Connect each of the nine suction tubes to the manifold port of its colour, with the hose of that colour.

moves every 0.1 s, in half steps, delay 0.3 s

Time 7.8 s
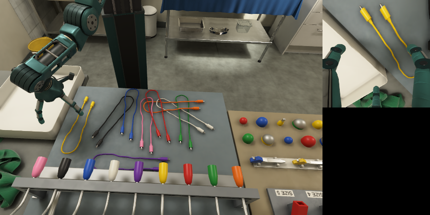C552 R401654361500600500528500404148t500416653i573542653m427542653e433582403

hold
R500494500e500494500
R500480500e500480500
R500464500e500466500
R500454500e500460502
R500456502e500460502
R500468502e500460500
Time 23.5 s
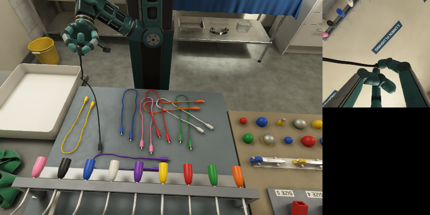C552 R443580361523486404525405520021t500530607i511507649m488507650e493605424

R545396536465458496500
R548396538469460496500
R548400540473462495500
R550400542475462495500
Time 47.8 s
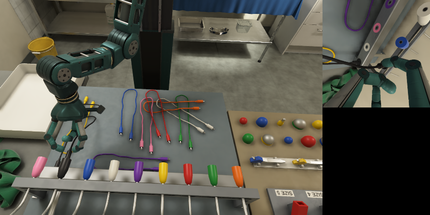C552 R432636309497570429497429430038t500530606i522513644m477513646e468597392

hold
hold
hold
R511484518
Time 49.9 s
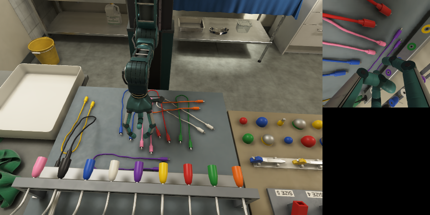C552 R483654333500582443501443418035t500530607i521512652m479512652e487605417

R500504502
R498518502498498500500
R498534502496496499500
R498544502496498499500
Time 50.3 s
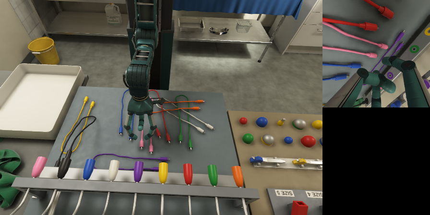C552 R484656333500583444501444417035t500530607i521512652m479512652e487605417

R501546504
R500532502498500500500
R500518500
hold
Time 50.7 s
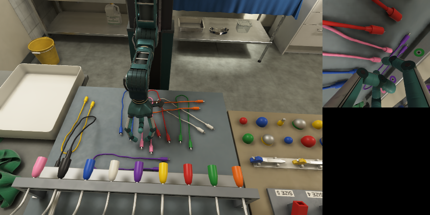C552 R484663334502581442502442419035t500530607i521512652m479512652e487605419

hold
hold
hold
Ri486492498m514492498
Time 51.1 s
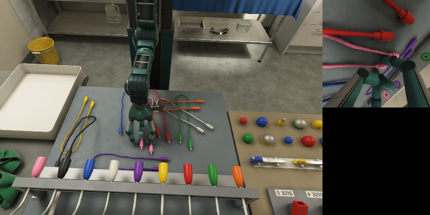C552 R484667334501581441502441419035t500530607i521512652m479512652e487606419

Ri480488490m521488490
Ri479488489m521488488
Ri479488485m521488485
Ri479488485m521488485
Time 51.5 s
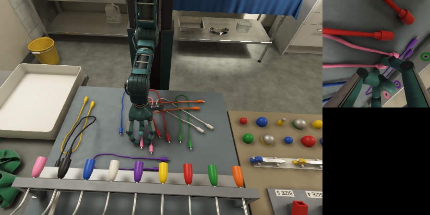C552 R484667334501581441502441419027t500530607i515509651m485509652e487606419

Rm521488485
hold
Rt500500499
hold
hold
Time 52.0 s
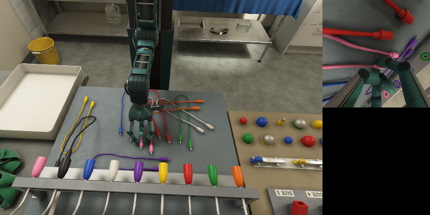C552 R484667334501581441502441419021t500530606i511507649m488507650e487606419

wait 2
R498476502498498500500
R497448507494496499500
R490418514482492499500
R484398521471488499500
R481388528467484498500
R479388528462480495500
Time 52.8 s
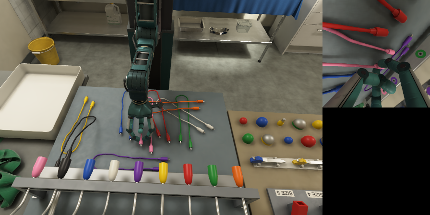C552 R483662334502580439503439421021t500530606i511507649m488507650e487606421

R479388528458478492500
R480388526455478490500
R484388525453478486500
R489388527452480484500
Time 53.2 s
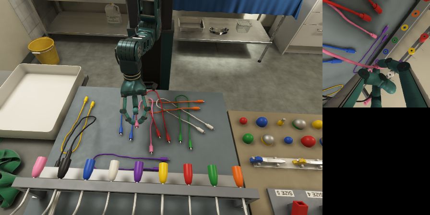C552 R480638340513563423509422438021t500530606i511507649m488507650e491605434

R491390528454486484500
R487394527456492484500
R459420522463502486500
R427452509472512489500
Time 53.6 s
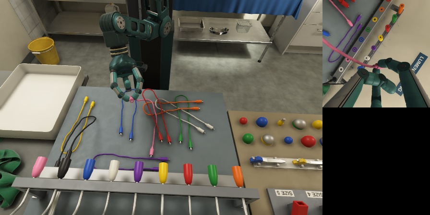C552 R477613346531532410508405469021t500530606i511507649m488507650e500603438

R403490493489516494500
R392520479506518497500
R392536467516518499500
R397542460521518502500
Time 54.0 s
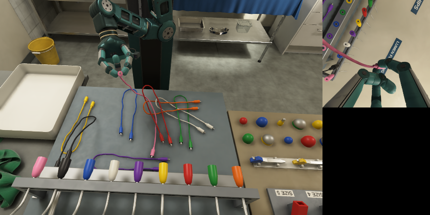C552 R468594350531504405499400495021t500530606i511507649m488507650e502604431

R406548454527516503500
R416554450531516502500
R423562445538514505500
R428568440544514506500
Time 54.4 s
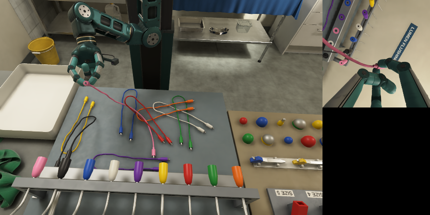C552 R445601343519513403497401487021t500530606i511507649m488507650e487606423

R437570436552512507500
R445574435558512508500
R455572431560510507500
R463566434560510507500
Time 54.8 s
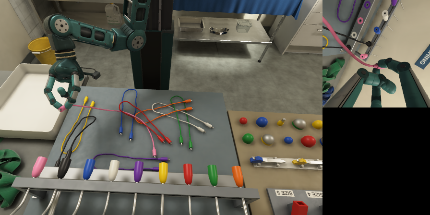C552 R427615332509539408498408461021t500530606i511507649m488507650e471603412

R478544447544508506500
R489522463525504504500
R497508484510502500500
R500500498
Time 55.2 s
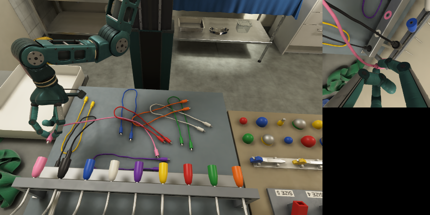C552 R416632318500574433497433426021t500530606i511507649m488507650e458594391

R500500502500500500500
hold
hold
R499500494502500502500
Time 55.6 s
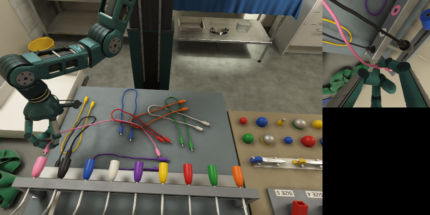C552 R415635313498582442496442418021t500530606i511507649m488507650e456588383

R500498490506500501500
R500498488
R499498486
R499498486
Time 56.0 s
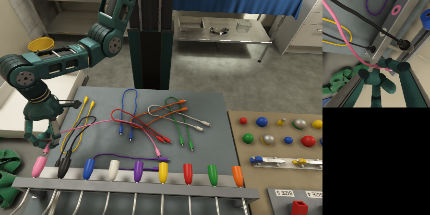C552 R414635312498582443497443418021t500530606i511507649m488507650e456588382

R499496484
R499498482
R501500482
R499502482
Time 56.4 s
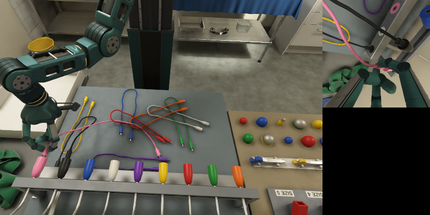C552 R414635310498583445497445417021t500530606i511507649m488507650e455586379

R495502485
R496500491
R499498494
R499500496
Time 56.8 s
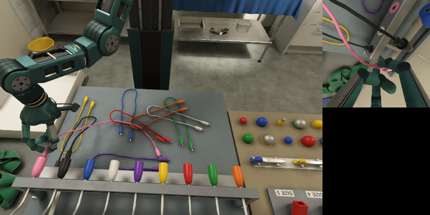C552 R414635309498584445496445416021t500530606i511507649m488507649e454585378

hold
hold
Ri508504498m491505499
Ri511506498m489506498
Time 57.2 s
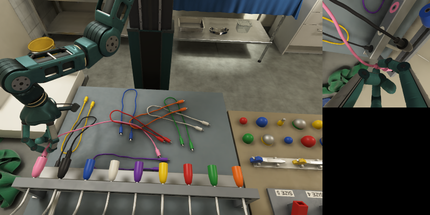C552 R414635309498583445497445417021t500530606i511507649m488507650e454585379

Ri511506498m489506498
Ri513507500m490506500
Ri504502503m497502503
Ri499500504m501499504
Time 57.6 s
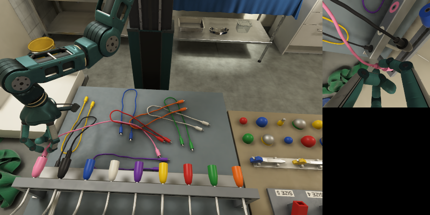C552 R414635309497583444497444417027t500530606i515509647m484509648e454585379

Ri496498504m503498504
Rm503498502
hold
Ri499499501
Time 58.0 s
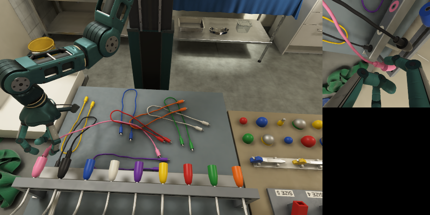C552 R414635309498583444497444417040t500530606i524514650m476514650e454585378

hold
hold
R505506515500508500500
R511510528500516500500
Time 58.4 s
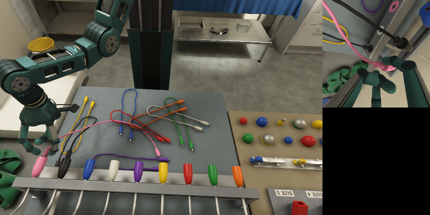C552 R414635309498583445497444417036t500530606i521512652m479512652e454585379

R510508521
hold
R500500500
hold
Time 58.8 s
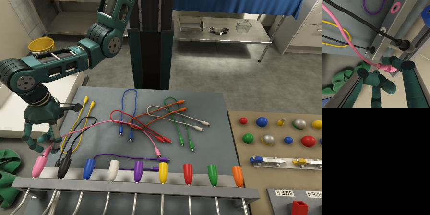C552 R415636312494583445492445417035t500530606i521512652m479512652e456588381

hold
hold
Ri485492497m514492498
Ri479488489m521488490
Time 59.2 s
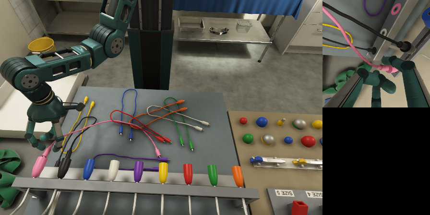C552 R416637313494583445491444417035t500530606i521512652m479512652e457589382

Ri479488488m521488489
Ri480488485m521488485
Ri480488484m520488484
hold
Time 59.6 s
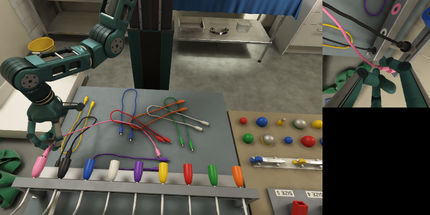C552 R416637313494583445491444417019t500530606i510506650m490506650e457589382

hold
hold
hold
R499498494
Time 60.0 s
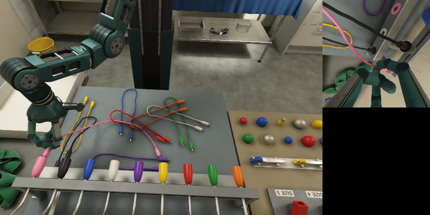C552 R416637312494583445491444417016t500530606i508505648m491505648e457589382

R497496486500498500500
R494492479498492500500
R493490471498490500500
R491490465498490500500
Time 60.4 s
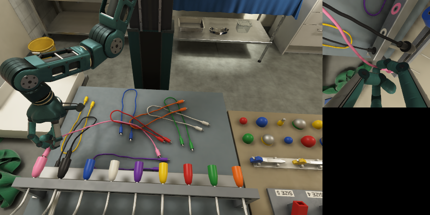C552 R416637312494583445491445417016t500530606i508505648m491505648e457588382

R494490458
R496492458
R497492462
R499490460
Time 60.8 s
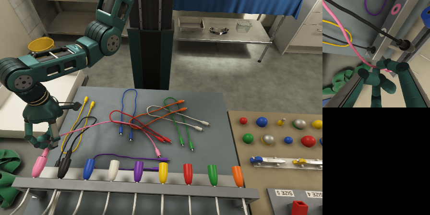C552 R415636311497584446495446416016t500530606i508505647m492505647e454585379

R499490464494496503500
R499494486
R499498506
hold
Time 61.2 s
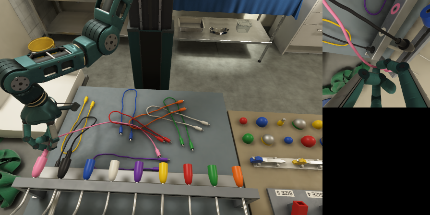C552 R414636310498585447495447416016t500530606i508505647m492505647e454584378

R501498494
R501496492
R499496492498500500500
hold
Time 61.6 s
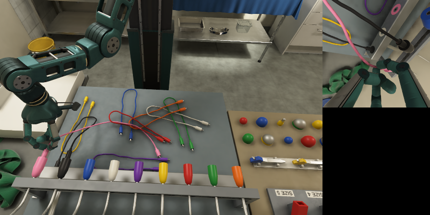C552 R415636311498583445497445417016t500530606i508505647m491505648e455587380

hold
Ri497499497m503498496
R501498494i511506498m489506498
hold
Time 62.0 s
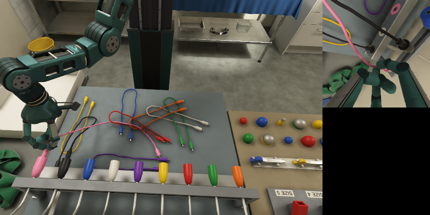C552 R414635311498583445497445417016t500530606i508505647m491505648e455586380

Ri511506498m489506498
Ri513507502m487508500
Ri506503505m495503504
Ri499500505m501499505
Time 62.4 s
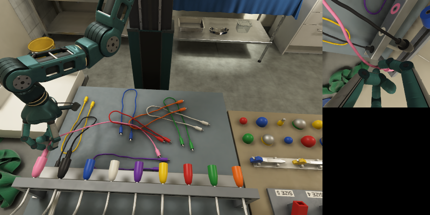C552 R414635310498583444497444417025t500530606i514508645m486508645e455586380

Ri496498504m506497504
Ri497498503m503498504
hold
hold
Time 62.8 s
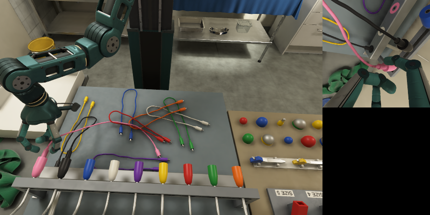C552 R415635310498583444497444417040t500530606i524514649m476514648e455586379

hold
R511488514490498500500
R525476526480494502500
R554472527476486504500
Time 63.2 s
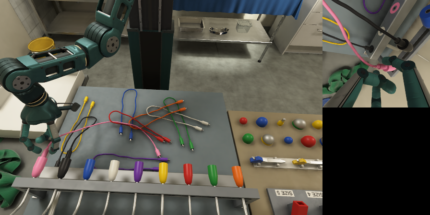C552 R414635310498583444497444417035t500530606i521512652m479512652e455586380

R583476519476480504500
R598490514482480503500
R604504511490482502500
R602516512496484501500
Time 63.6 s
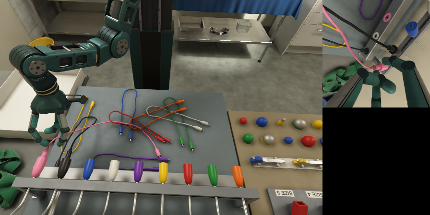C552 R423630314501575433504433426035t500530606i521512652m479512652e460593388

R598524514502484500500
R598530514506486499500
R598534514508488501500
R596538515510488500500
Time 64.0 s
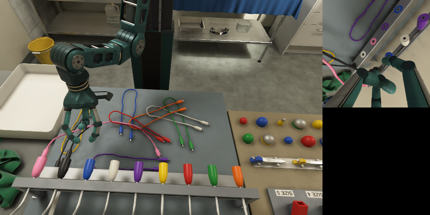C552 R446632317509570429514429431035t500530606i521512652m479512652e473601398

R596540515510488500500
R596540513512488500500
R596542511514488499500
R595542509514486501500
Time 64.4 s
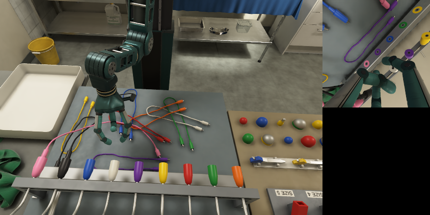C552 R467639320515575435521434428035t500530606i521512652m479512652e481603405

R589544508514488501500
R574542505514490501500
R554538504515492503500
R527524501
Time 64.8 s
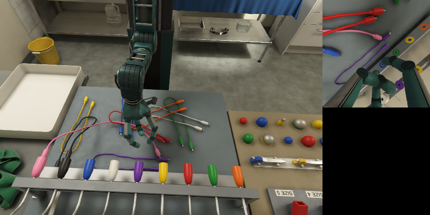C552 R489649323519581445529442424035t500530606i521512652m479512652e486604406

R506508501
hold
hold
hold
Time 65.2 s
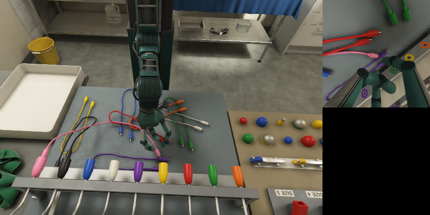C552 R498656324519586452533449421035t500530606i521512652m479512652e489603403

hold
R500518500498500498500
R500536502496498499500
R499546504
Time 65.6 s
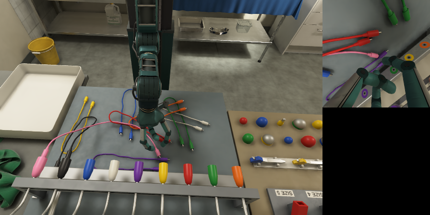C552 R498656324520586452533448421035t500530606i521512652m479512652e489603403

R498544502498500498500
R500532500
R500518500
R500508500
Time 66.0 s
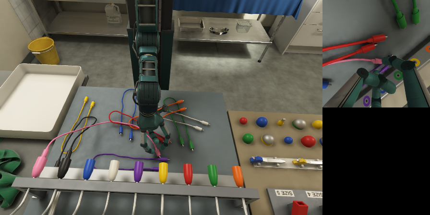C552 R498664324521585451533447422035t500530606i521512652m479512652e489604405

hold
hold
Ri491495500m505497500
Ri480488491m518489493
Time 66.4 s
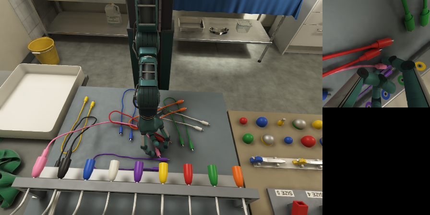C552 R498667324521584450533446422035t500530606i521512652m479512652e488604405

Ri478487487m522487487
Ri478488485m522488485
Ri479488485m521488485
Ri479488484m521488484
hold
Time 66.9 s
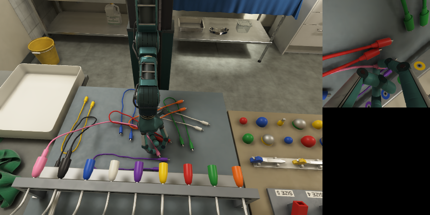C552 R498667324521584450533446422021t500530606i511506649m488507650e488604405

hold
Rm521488485
hold
hold
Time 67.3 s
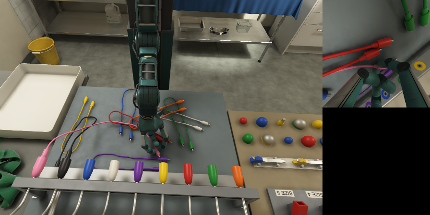C552 R498667324521584450533446422021t500530606i511506649m488507649e488604405

R498482498
R489460496500502500500
R465446488498508500500
R441440480498514500500
R424448475500518500500
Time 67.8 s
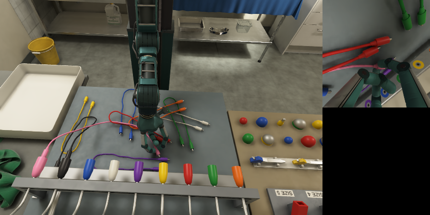C552 R498664324521584450533446422021t500530606i511506649m488507649e488604405

R416460473500522500500
R411474472500522500500
R407486472500524500500
R408496476500526500500
